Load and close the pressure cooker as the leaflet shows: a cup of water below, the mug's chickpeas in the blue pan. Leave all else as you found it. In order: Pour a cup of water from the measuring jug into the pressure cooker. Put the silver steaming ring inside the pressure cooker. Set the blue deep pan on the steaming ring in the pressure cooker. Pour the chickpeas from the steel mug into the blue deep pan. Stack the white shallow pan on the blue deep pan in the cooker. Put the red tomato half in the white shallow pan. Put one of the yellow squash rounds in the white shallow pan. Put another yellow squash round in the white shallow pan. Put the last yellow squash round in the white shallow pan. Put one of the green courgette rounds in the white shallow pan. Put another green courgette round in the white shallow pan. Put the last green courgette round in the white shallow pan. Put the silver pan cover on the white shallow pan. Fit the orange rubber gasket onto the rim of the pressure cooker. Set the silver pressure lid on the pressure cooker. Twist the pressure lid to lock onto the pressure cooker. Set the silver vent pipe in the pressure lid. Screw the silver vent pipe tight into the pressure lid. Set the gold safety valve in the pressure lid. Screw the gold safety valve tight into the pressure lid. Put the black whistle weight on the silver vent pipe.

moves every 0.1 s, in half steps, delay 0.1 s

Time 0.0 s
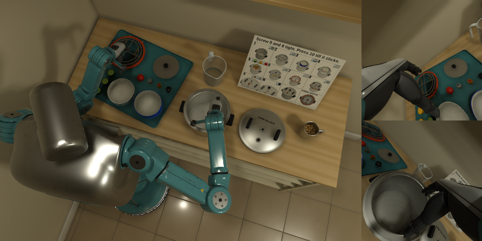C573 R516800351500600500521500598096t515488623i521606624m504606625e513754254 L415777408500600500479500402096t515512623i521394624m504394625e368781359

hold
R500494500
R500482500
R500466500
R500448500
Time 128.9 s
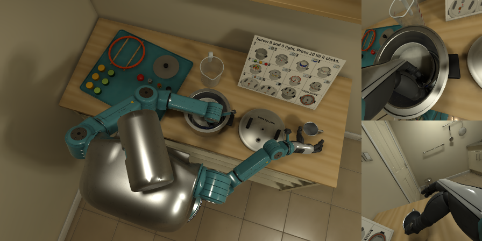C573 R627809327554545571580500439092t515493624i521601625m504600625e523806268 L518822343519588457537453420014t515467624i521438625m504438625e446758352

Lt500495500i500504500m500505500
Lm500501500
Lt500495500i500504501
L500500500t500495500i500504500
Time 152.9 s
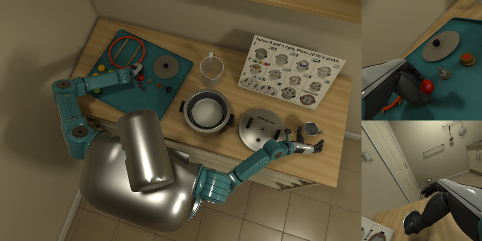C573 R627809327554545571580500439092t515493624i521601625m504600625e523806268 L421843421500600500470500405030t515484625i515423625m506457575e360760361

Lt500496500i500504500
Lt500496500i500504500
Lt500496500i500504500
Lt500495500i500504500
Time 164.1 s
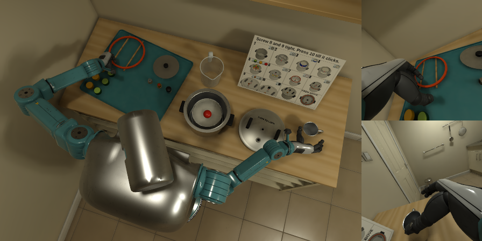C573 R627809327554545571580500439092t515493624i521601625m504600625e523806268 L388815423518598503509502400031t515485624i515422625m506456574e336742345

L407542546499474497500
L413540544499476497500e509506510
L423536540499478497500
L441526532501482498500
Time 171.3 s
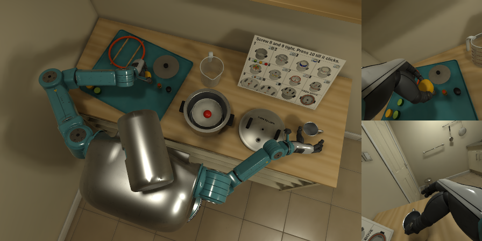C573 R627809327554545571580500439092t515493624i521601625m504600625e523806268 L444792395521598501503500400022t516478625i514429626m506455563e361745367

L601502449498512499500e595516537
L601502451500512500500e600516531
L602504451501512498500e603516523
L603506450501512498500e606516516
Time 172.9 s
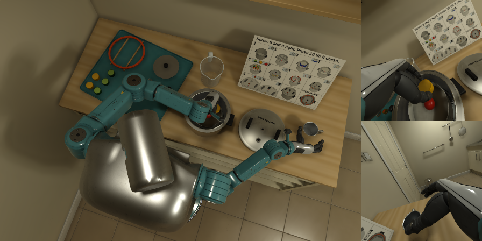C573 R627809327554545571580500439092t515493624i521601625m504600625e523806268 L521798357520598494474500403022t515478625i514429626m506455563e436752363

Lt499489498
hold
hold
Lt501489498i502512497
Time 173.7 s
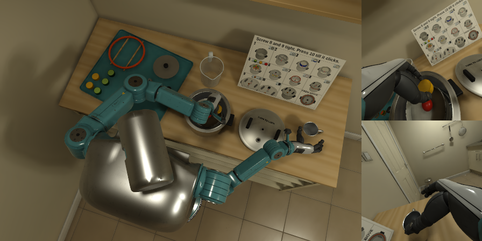C573 R627809327554545571580500439092t515493624i521601625m504600625e523806268 L522798357521598495474500403022t514478624i515429625m506455563e437753362

L499540497
L499556497
L499568497e494550482
L500566500e493560475
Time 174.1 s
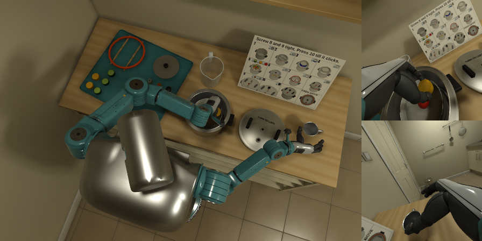C573 R627809327554545571580500439092t515493624i521601625m504600625e523806268 L522808356520598495474500403022t514478624i515429625m506455563e436757360

L500556500e493554475
L500544500500502500500e494534482
L500532500
L500522500
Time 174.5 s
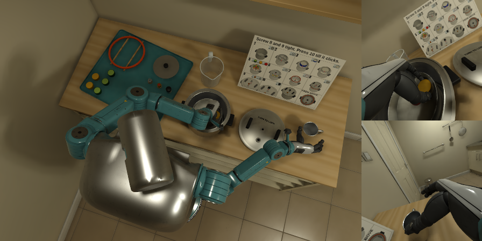C573 R627809327554545571580500439092t515493624i521601625m504600625e523806268 L522819356520598494473500404022t514478624i515429625m506455563e435767356

L500512500
Lt502489498i501511498
L500500500
hold
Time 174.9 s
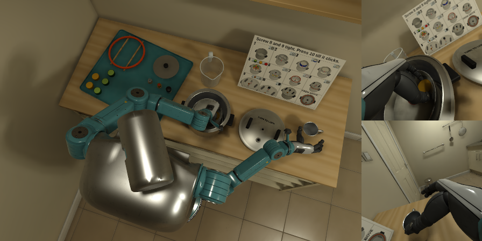C573 R627809327554545571580500439092t515493624i521601625m504600625e523806268 L522821356520598494473500404022t514478624i515429625m506455563e435769355

Lt501492498i501508498
Lt500497500i500503500
Lt500501500i500499500
Lt500501500i500499500
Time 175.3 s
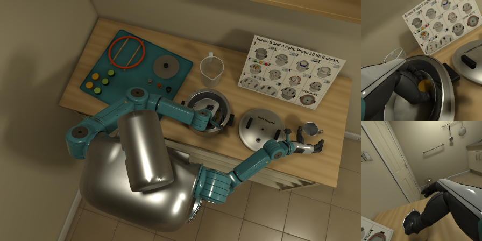C573 R627809327554545571580500439092t515493624i521601625m504600625e523806268 L522822356520598494473500404023t514479625i515428626m506455563e435769355

Lt500502500i500498500
Lt500502500i500498500
Lt500502500i500498500
Lm500501503
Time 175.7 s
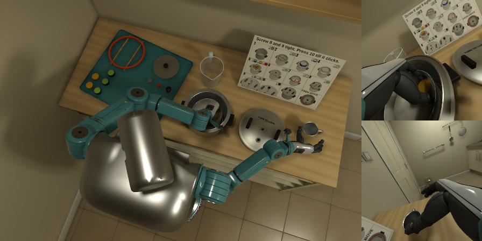C573 R627809327554545571580500439092t515493624i521601625m504600625e523806268 L522821356520598494473500404027t514482625i514425626m506455563e435769355

Lm500501506
Lt501500500
Li501500500m500500506
Lm500500506
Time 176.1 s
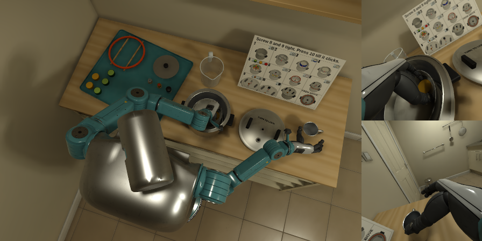C573 R627809327554545571580500439092t515493624i521601625m504600625e523806268 L522821356520598494473500404027t515482625i514425625m506456568e435769355

hold
L500498500
L500490500
L500476500
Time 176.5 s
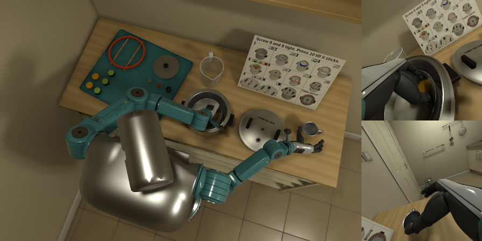C573 R627809327554545571580500439092t515493624i521601625m504600625e523806268 L522821356520598494473500404027t515482625i515425626m506456574e435769355

L500450500
L496430500
L480418507501498503500
L459420515500496504500e478460537
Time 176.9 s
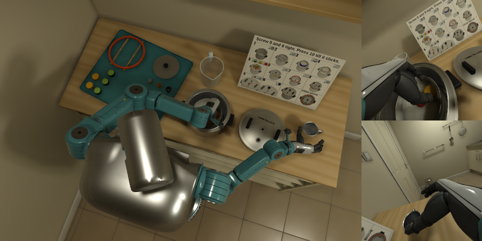C573 R627809327554545571580500439092t515493624i521601625m504600625e523806268 L521810356520598494473500404027t515482625i515425626m506456574e435765357

L432448528500496504500e455452551
L411480537500494506500e432466550
L398500542501494509500e419486540
L396506541501494509500e413496531
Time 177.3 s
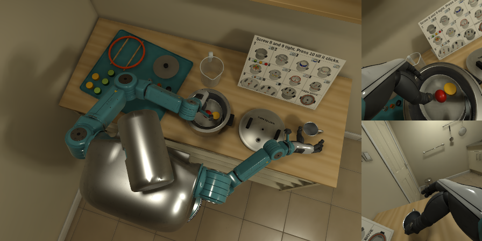C573 R627809327554545571580500439092t515493624i521601625m504600625e523806268 L506800362517598496477500403027t515482625i515425626m506456574e426758366

L399506540501492509500e411496526
L399506540501492509500e412494520
L399504540501494509500e409492516
L398504542499494508500e407490509
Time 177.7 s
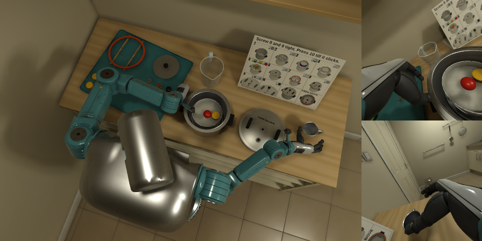C573 R627809327554545571580500439092t515493624i521601625m504600625e523806268 L481802372511599497482499402027t515482625i515425626m506456574e402756373

L398502542499492508500e405488504
L399502540501492509500e406484498
L399502540501494509500e409482490
L399502540501494509500e405480484
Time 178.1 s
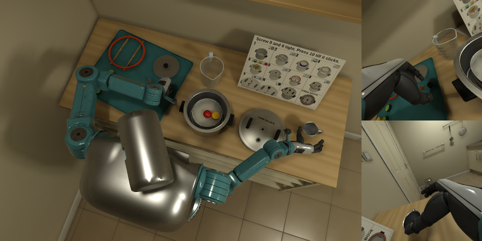C573 R627809327554545571580500439092t515493624i521601625m504600625e523806268 L462802380506600498487498401027t515482625i515425626m506456574e386754373

L399502540501494509500
L399502540501492509500
L401502541501492509500
L401504541501494509500
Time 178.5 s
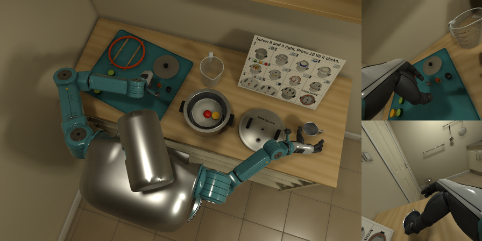C573 R627809327554545571580500439092t515493624i521601625m504600625e523806268 L440803388500600498492498400027t515482625i515425626m506456574e367750369

L399506540501494509500
L399510540501492507500
L399516540501492507500
L401520541500494506500
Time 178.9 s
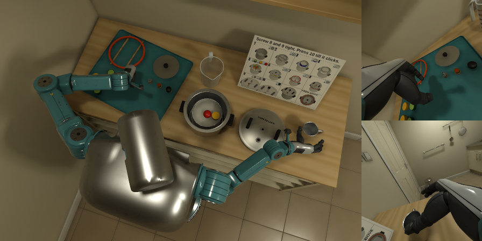C573 R627809327554545571580500439092t515493624i521601625m504600625e523806268 L416805398494600499497498400027t515482625i515425626m506456574e347745357

L401522541499494508500
L401526539501494509500
L403530540501494507500
L403532540501492507500
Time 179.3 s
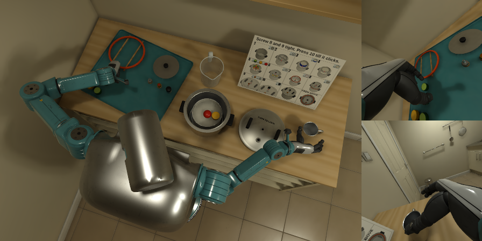C573 R627809327554545571580500439092t515493624i521601625m504600625e523806268 L397809406489599498501498400027t515482625i515425626m506456574e340743350

L404536538501492507500
L404538538501494507500
L404540538501494507500e490494487
L407538537501494507500e497496497
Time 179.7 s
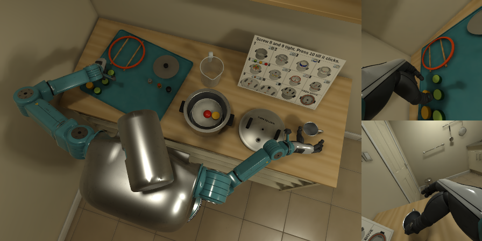C573 R627809327554545571580500439092t515493624i521601625m504600625e523806268 L377817414484599498506499400027t515482625i515425626m506456574e335742345

L416534535501494507500
L430530527501496507500
L451522519
L470512514501498503500
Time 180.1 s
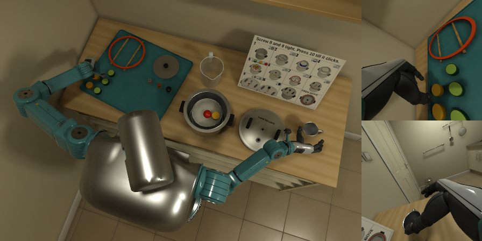C573 R627809327554545571580500439092t515493624i521601625m504600625e523806268 L360824420480598497510499400027t515482625i515425626m506456574e335742344

L486506507
hold
hold
hold
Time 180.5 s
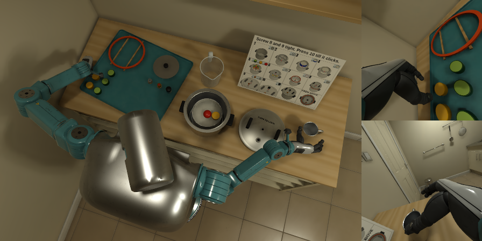C573 R627809327554545571580500439092t515493624i521601625m504600625e523806268 L357825422479598498511500401027t515482625i515425626m506456574e335743344

hold
L501508498t500505500i500494500
L501520498
L500538500
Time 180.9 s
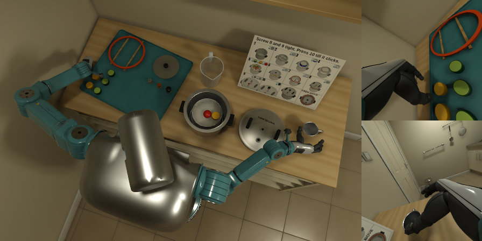C573 R627809327554545571580500439092t515493624i521601625m504600625e523806268 L357827421479598498511500401032t515485625i515421626m506456574e335743345

L500550500
L501556498
L500552500
L500540500
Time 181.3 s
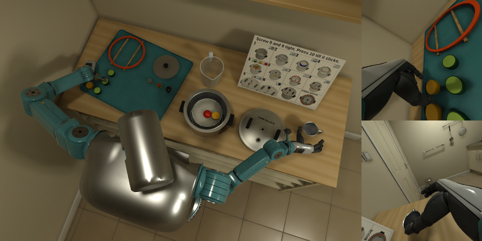C573 R627809327554545571580500439092t515493624i521601625m504600625e523806268 L357837421479598497511500401034t515487625i515419625m506456574e338747346

L502526501
L500512500
hold
hold
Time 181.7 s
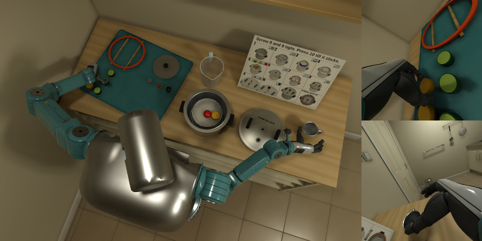C573 R627809327554545571580500439092t515493624i521601625m504600625e523806268 L357842421479598498511500401034t515487625i515419625m506456574e340750348

hold
Lt500494500i499505500
hold
Lt500494500i500505500
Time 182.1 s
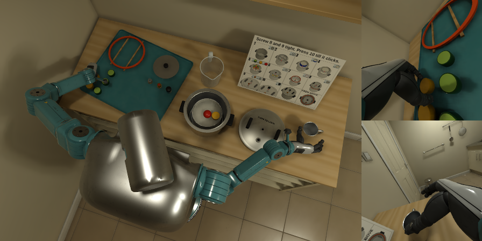C573 R627809327554545571580500439092t515493624i521601625m504600625e523806268 L357842421479598498511500401031t515484625i515421626m506456574e340750348

Lt500495500i500506500
Lt500496500i500506500
Lt500496500i500506500
Lt500499500i500502500
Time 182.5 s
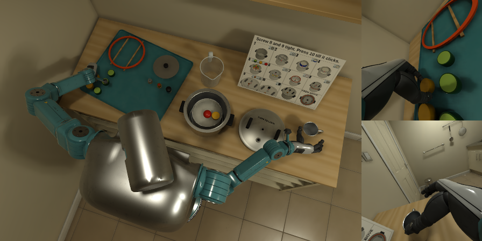C573 R627809327554545571580500439092t515493624i521601625m504600625e523806268 L357842421479598498511500401023t515479625i515428626m506456574e340750348

Lt500495499i501505499
Lt501491498i502509498m500500497
Lt501489498i502511498
Li501510498m500500497
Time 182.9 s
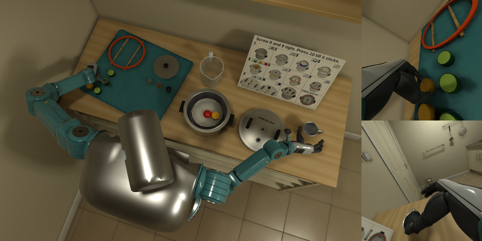C573 R627809327554545571580500439092t515493624i521601625m504600625e523806268 L357842421479598498511500401021t515478624i516429625m506456572e340750348

Lt501489498i501511498m500500497
Lm500500497
Lm500500497
hold
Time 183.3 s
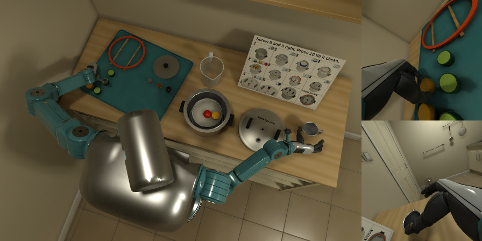C573 R627809327554545571580500439092t515493624i521601625m504600625e523806268 L357842421479598498511500401021t515478624i516429625m507456568e340750348

Lm500500497
L500494500
L500482500
L502460501m500499497
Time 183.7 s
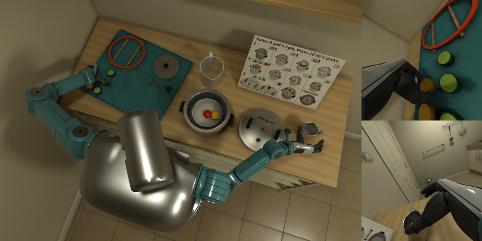C573 R627809327554545571580500439092t515493624i521601625m504600625e523806268 L357841421479598498511500401021t515478624i516429626m507456565e340750348

L502436501
L510416498500502500500
L526406489500508500500
L551414480500514500500
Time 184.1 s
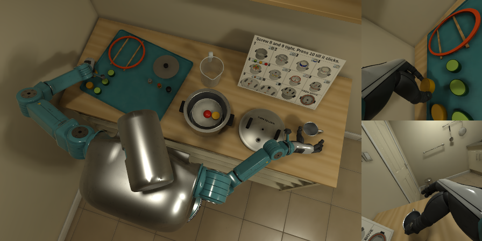C573 R627809327554545571580500439092t515493624i521601625m504600625e523806268 L359826421479598498509500400021t515478624i516429626m507455563e336745345

L579432472500520500500
L595452468498524499500
L601462466498528499500e509492515
L603468465500528500500
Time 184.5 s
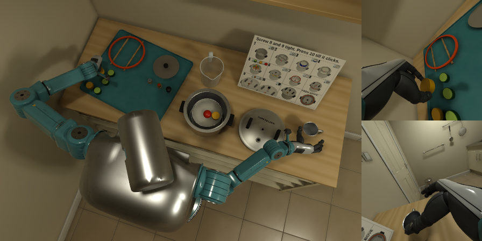C573 R627809327554545571580500439092t515493624i521601625m504600625e523806268 L376813415479598501494500400021t515478624i516429626m507455563e333740342

L604470463500528500500
L604474463498528499500
L604474463498528499500
L606478464500530500500
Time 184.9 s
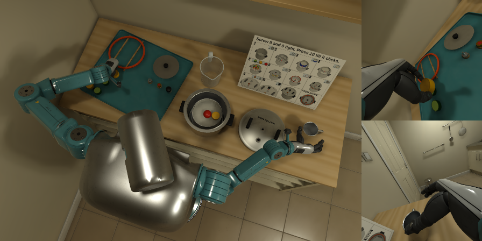C573 R627809327554545571580500439092t515493624i521601625m504600625e523806268 L398807408480598506473500404021t515478624i516429626m507455563e337741347

L607482462500530500500
L606486464500528500500e547508548
L606490464498528499500e554510548
L607494462498530499500e561516547
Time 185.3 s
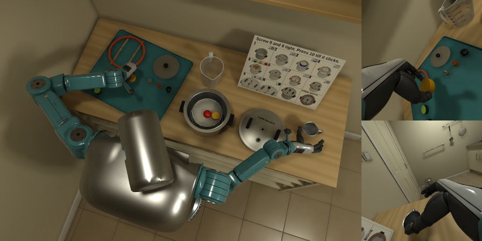C573 R627809327554545571580500439092t515493624i521601625m504600625e523806268 L420803400481598510454500411021t515478624i516429626m507455563e345743356

L607498462501530498500e564516544
L607498462501530498500
L609498463500528500500
L607498462500528500500
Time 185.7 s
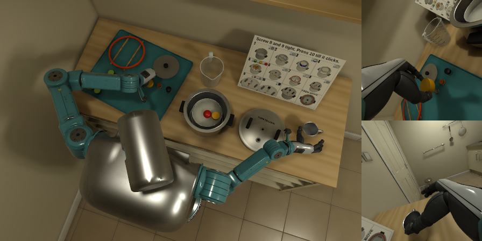C573 R627809327554545571580500439092t515493624i521601625m504600625e523806268 L443802392484598514435500424021t515478624i516429626m507455563e359746366

L607496462500530500500
L607496462498530499500e586506527
L607494462499530497500e590500522
L606494464501530498500t502489498i500511498
